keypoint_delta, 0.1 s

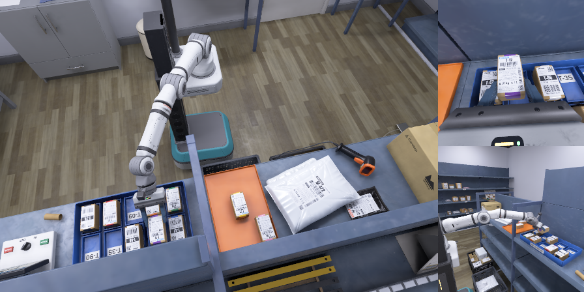R -253 994 213, 16 66 -74, -98 0 -21, 57. Base. Camera 1112, -1 88 48, 100 1 0

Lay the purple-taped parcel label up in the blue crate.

R500500500495499499504499501 B491500500
